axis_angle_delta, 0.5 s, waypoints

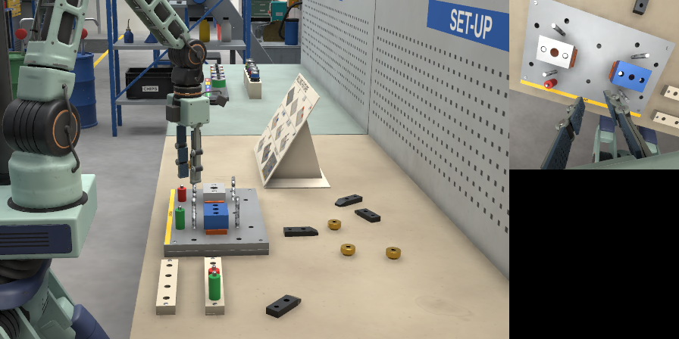R 301 276 145, 0 1 -100, 53 -85 -1, 42. Base. Camera 312 -1302 630, 9 95 -29, 100 -9 1

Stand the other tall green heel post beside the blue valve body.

position: 3.0 -19.4 -0.3; rotation: -0.03 0.06 1.00 6.6
base: 0.0 0.0 0.0
